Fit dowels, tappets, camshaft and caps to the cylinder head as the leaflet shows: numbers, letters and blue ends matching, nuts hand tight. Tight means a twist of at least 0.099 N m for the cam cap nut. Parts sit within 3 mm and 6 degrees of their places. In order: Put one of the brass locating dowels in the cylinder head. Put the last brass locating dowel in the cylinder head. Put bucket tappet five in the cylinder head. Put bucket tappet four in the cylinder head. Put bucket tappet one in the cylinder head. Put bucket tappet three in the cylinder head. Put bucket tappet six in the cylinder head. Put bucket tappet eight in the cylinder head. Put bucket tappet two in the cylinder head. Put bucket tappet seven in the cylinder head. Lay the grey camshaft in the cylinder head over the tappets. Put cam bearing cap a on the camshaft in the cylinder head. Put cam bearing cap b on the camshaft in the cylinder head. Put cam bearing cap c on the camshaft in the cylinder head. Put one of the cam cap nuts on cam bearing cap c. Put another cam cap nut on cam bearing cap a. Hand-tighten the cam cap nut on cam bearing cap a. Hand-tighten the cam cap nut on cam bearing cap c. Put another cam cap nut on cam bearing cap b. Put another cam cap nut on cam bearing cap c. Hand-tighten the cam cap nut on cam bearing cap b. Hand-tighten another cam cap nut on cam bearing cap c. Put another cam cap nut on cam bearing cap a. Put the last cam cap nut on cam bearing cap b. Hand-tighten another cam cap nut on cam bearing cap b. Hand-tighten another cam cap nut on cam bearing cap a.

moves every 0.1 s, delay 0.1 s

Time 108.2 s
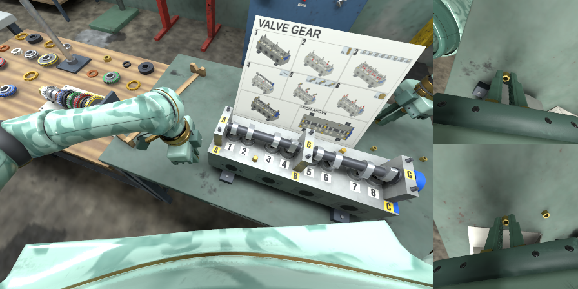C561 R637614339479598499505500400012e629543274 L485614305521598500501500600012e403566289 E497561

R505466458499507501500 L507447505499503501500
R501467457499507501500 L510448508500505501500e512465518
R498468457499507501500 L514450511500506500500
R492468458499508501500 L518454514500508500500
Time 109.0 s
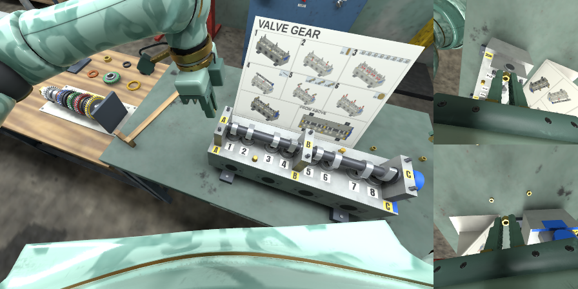C561 R632587305480598505483501401012e639529233 L499577318519598494523501597012e418539305 E497561

R462474471499509501500 L523512521501510499500
R456478476499508501500 L513512512501505500500
R454483480499508501500e497504484 L504505504501502500500
R458493485499506501500
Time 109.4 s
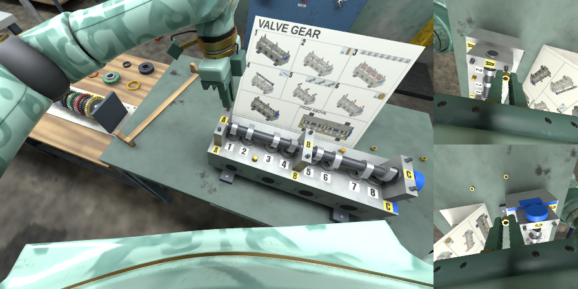C561 R615577294481598507471501404012e637527219 L508579325519598492536501593012e430541307 E497561

R465502490500505501500
R479504495
hold
L500500499
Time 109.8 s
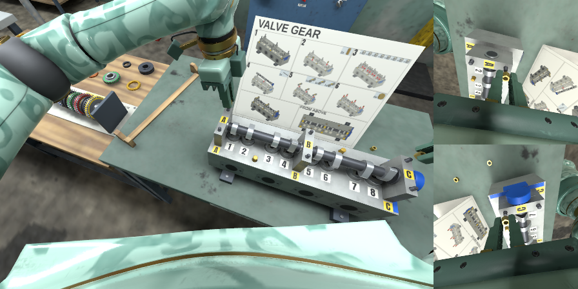C561 R604577290481598508465500406012e636529217 L508580325519598492536501593012e430542307 E497561

hold
R499501500
R499503500 L499502499
R500506500499499500500 L499504499501499499500
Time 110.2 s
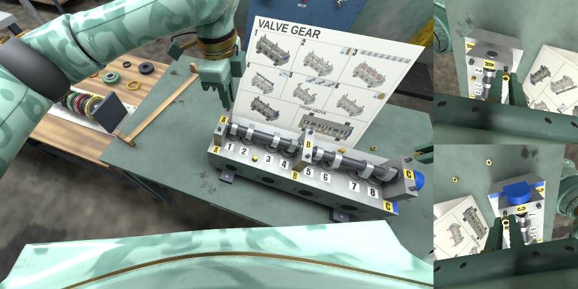C561 R604578290480598508465500406012e636529217 L508580325519598492536501593012e430542307 E497561

R500507500 L499505499
R499507500 L499505500
R500506499 L500506500
R500505499 L500505500
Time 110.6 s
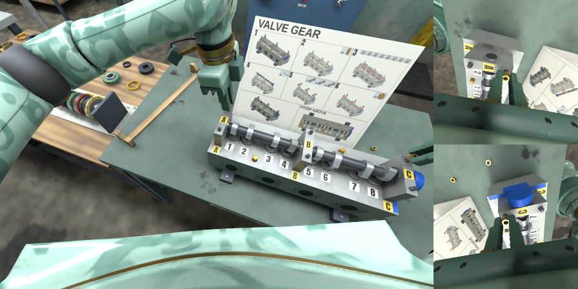C561 R604581291480598506466499406012e636529218 L507582325520598493535499594012e429544307 E497561

L500503499
hold
hold
R500501500500500500510 L500501500500500500510
hold
